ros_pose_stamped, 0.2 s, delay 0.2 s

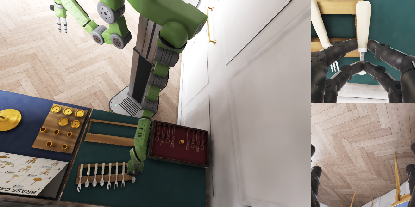R 188 -619 260, 8 -30 -95, 49 84 -23, 126, tips 18 -74 147, 18 74 147, -18 74 147, -18 -74 147. L 554 481 54, 24 23 -94, -68 73 1, 9, tips 18 11 147, 18 -14 147, -18 -6 146, -18 6 146. Base. Camera 618 411 1100, -46 -12 -88, -63 75 22
right_pose: {position: {x: 0.1883, y: -0.6194, z: 0.2601}, orientation: {x: 0.243, y: 0.957, z: -0.138, w: 0.076}}
right_gripper: {position: 0.1261}
right_thumb: {thumb_x: 0.0184, thumb_y: -0.0738, thumb_z: 0.1467}
right_index: {index_x: 0.0184, index_y: 0.0737, index_z: 0.1467}
right_middle: {middle_x: -0.0184, middle_y: 0.0737, middle_z: 0.1467}
right_ring: {ring_x: -0.0184, ring_y: -0.0737, ring_z: 0.1467}
left_pose: {position: {x: 0.5541, y: 0.4812, z: 0.0543}, orientation: {x: -0.360, y: 0.918, z: 0.063, w: 0.153}}
left_gripper: {position: 0.0091}
left_thumb: {thumb_x: 0.0184, thumb_y: 0.0112, thumb_z: 0.1469}
left_index: {index_x: 0.0184, index_y: -0.0139, index_z: 0.1466}
left_middle: {middle_x: -0.0184, middle_y: -0.0058, middle_z: 0.1459}
left_ring: {ring_x: -0.0184, ring_y: 0.0064, ring_z: 0.1458}
base: {forward: 0.0000, left: 0.0000, turn_left: 0.000}

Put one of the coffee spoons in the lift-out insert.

right_pose: {position: {x: 0.1879, y: -0.6193, z: 0.2601}, orientation: {x: 0.243, y: 0.957, z: -0.137, w: 0.076}}
left_pose: {position: {x: 0.4723, y: 0.5247, z: 0.0936}, orientation: {x: -0.344, y: 0.923, z: 0.075, w: 0.152}}
left_gripper: {position: 0.0000}
left_thumb: {thumb_x: 0.0184, thumb_y: 0.0007, thumb_z: 0.1423}
left_index: {index_x: 0.0184, index_y: 0.0005, index_z: 0.1408}
left_middle: {middle_x: -0.0184, middle_y: 0.0064, middle_z: 0.1402}
left_ring: {ring_x: -0.0184, ring_y: -0.0058, ring_z: 0.1401}
base: {forward: 0.0000, left: 0.0001, turn_left: -0.001}
